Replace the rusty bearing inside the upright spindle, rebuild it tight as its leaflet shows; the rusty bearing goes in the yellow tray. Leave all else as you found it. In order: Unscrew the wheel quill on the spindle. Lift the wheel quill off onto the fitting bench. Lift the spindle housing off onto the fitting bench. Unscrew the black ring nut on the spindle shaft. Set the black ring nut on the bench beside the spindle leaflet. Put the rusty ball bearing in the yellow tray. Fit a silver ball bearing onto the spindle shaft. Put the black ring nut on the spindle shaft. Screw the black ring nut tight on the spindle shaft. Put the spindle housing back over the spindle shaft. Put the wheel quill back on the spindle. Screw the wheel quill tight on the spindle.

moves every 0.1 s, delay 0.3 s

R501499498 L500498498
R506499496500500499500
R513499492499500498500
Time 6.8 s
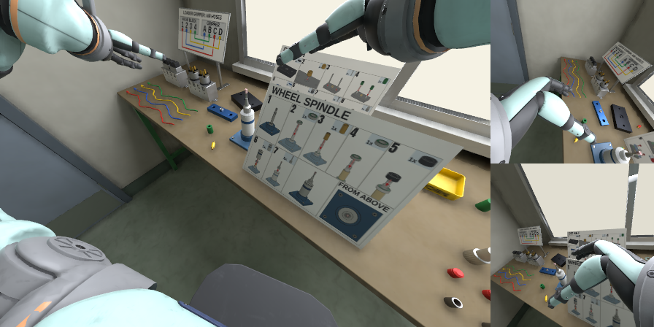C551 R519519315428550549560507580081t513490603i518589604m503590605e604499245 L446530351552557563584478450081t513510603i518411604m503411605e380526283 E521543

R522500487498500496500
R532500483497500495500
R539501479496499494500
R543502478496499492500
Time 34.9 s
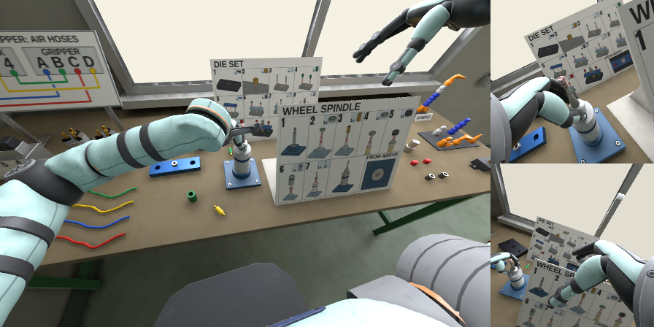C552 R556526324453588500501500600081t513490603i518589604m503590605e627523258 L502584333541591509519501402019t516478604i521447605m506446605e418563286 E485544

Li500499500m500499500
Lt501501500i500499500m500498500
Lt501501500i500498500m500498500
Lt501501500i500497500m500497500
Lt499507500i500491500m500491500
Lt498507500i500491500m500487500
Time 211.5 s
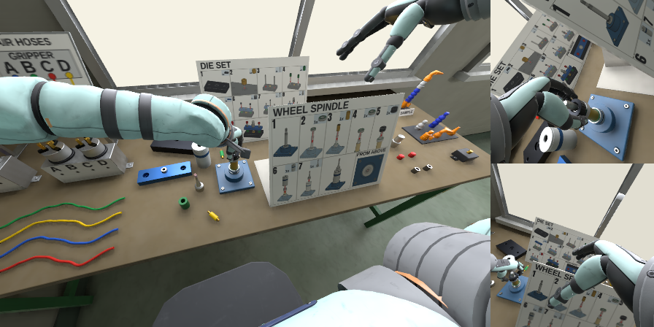C552 R550525327453588497495500600081t513490603i518589604m503590605e624523266 L497590330501600499486499401035t513484605i520437605m505438606e427523283 E481544

L499498499500489502500t500495500i500505500m500505500
L499498498500516502500i500501500m500502499
L498498498500536500500t501490498i500504499m500505498
L498498499500549500500t501483495i499507498m500508496
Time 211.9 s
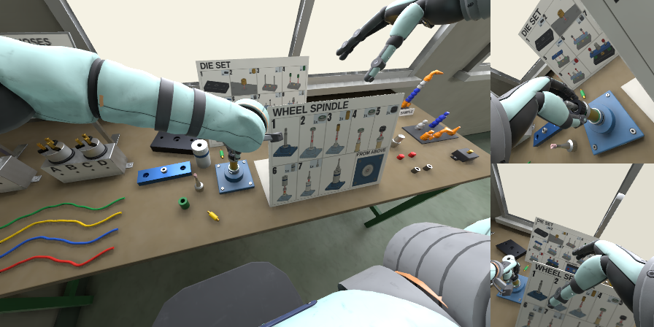C552 R550525327453588497495500600081t513490603i518589604m503590605e624523266 L497589330501600500546500411028t512481605i520441606m505441606e441517283 E481544

L499498499500554500500t501481494i499509497m500510496
L499498499500555500500t500480494i499510497m500511496e457529494
L499498499500555499500
L499498499500555499500i499510498
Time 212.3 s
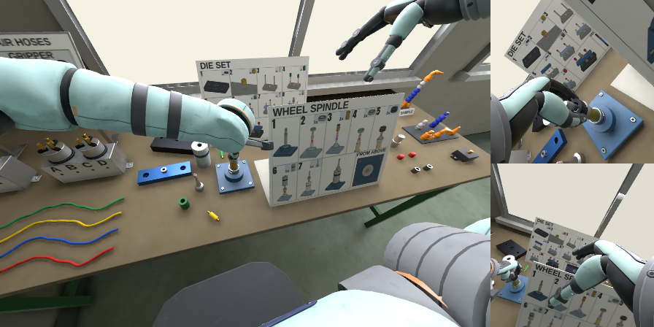C552 R549525326453588497495500600081t513490603i518589604m503590605e624523266 L497589330500600499489499401025t514479605i520442605m505442605e423527283 E481544

L499498499500555499500
L499498499500555499500
L500498499500555499500
L500498499499555499500t500484496i498509498m499510497
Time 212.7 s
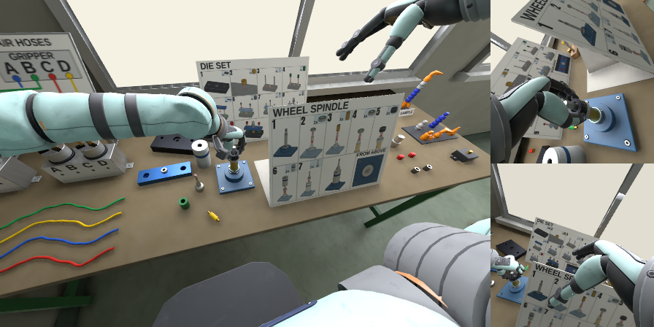C552 R550526327453588497495500600081t513490603i518589604m503590605e624523266 L497590330499600500419499441025t514479604i520442605m506442605e413540282 E481544

L500498499499548499500t500493499i499504499m500504499
L500498498500537499500t500501500i500499500m501500500
L500498498500512499500m501499500
L499498498500484500500t499502500i500498500m500498500
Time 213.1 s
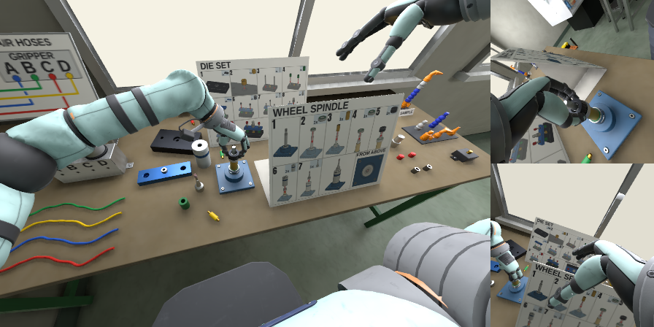C552 R550526327453588497495500600081t513490603i518589604m503590605e624523266 L497590330499600500402499518025t514479605i520442605m505442605e425550286 E481544

L498498498500463501500t499501500i500498500m500497500
L499498498500451500500t500503500i500496500m500496500e466485490
L500498498500447499500
L500498498500446499500i500498500
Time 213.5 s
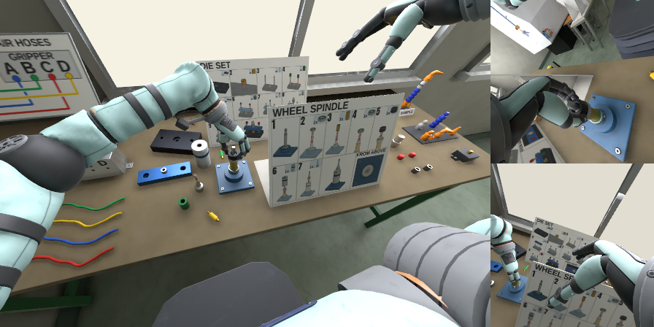C552 R549526326453588497495500600081t513490603i518589604m503590605e624523266 L496590330499600500402499520029t514481605i521439606m506440606e421550285 E481544

L501498498500445499500t500501500
L501498498501445499500t499501500i500501500
L500498499501445500500m499501500
L499498499500445500500
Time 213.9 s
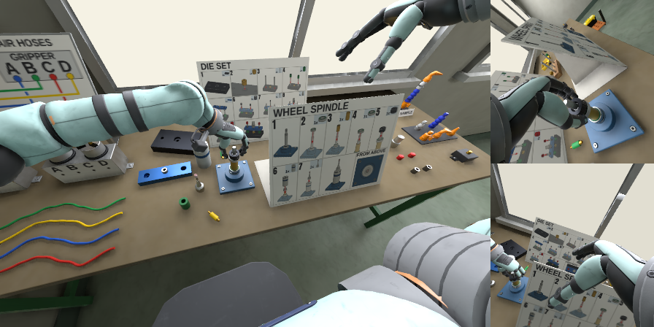C552 R550526327453588497495500600081t513490603i518589604m503590605e625524266 L497590330499600499418499443035t514484605i521436606m506437606e415535282 E481544

L500498499501445500500
L500497499501445501500t500497500i499503500m500503500
L500497499501452501500t500494500i499506500m500506500
L500498499501462502500i500506500
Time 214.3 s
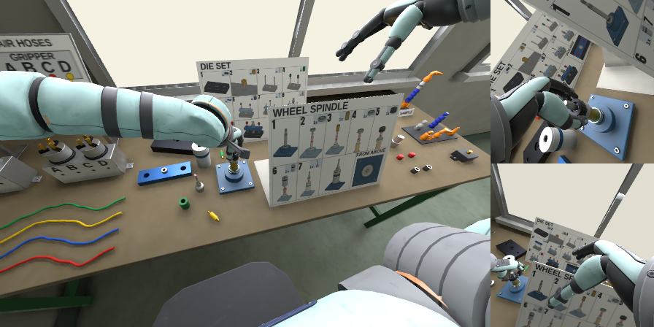C552 R550526327453588497495500600081t513490603i518589604m503590605e624523266 L497590330501600499486499401035t513484605i521437606m505437606e428521283 E481544

L499498499500477501500t500494500i500505500m500505500
Lt501493498i500502499m500503498
Lt501486496i499505498m500506497
L499498498501500501500t502480494i499508498m500509496
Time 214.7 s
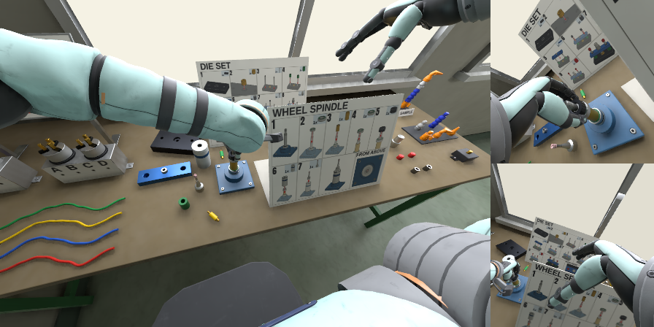C552 R549526327453588497495500600081t513490603i518589604m503590605e624523266 L497590330500600500548500412028t513481605i520442606m505441606e445515282 E481544

Li499508498
Li499509498m499510497
Lt502481494
hold
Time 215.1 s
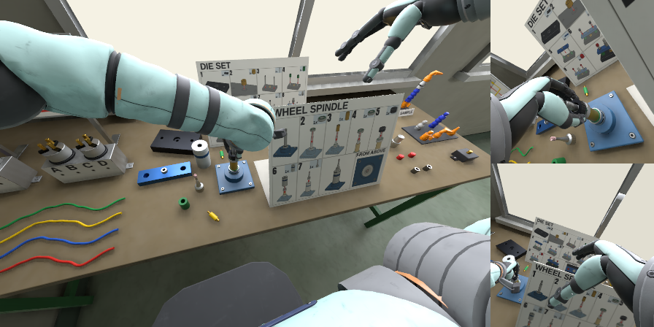C552 R549526327453588497495500600081t513490603i518589604m503590605e624523266 L497590330500600500551500414025t513480604i520443605m506442605e446514282 E481544

hold
L498497499
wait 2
L498497499500513500500
L498497499500528500500
L498497498500541500500
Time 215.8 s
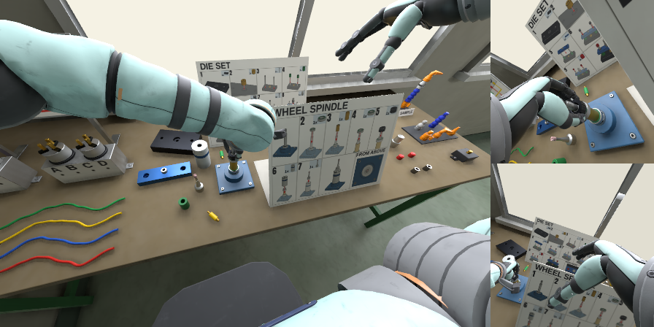C552 R549526327453588497495500600081t513490603i518589604m503590605e624523266 L497590330500600500551500414025t513480604i521443605m505442605e446514282 E481544

L499497499499551499500
L499497499500555499500e449528497
L498497498500556499500
L499498498500556500500t498481494
